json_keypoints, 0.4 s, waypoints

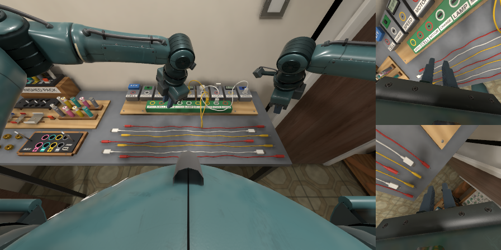R 449 -325 134, 13 -37 -92, 81 -50 32, 19. L 479 76 131, 20 28 -94, -74 -59 -33, 19. Base. Head 0 52. Camera 104 0 470, 62 0 -79, 0 -100 0
{"right": {"points": [432.9, -280.9, 244.0, 433.4, -315.4, 127.5, 464.6, -334.8, 139.8]}, "left": {"points": [454.4, 43.0, 243.9, 464.4, 64.9, 124.7, 493.1, 87.6, 137.6]}, "base": [0.0, 0.0, 0.000], "head": [0.002, 0.906]}

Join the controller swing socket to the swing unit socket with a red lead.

{"right": {"points": [451.0, -222.3, 206.1, 436.7, -282.5, 101.5, 473.4, -292.3, 109.3]}, "left": {"points": [459.7, 98.7, 218.6, 449.4, 153.4, 110.6, 485.7, 163.7, 119.3]}, "base": [-0.1, 0.0, 0.000]}
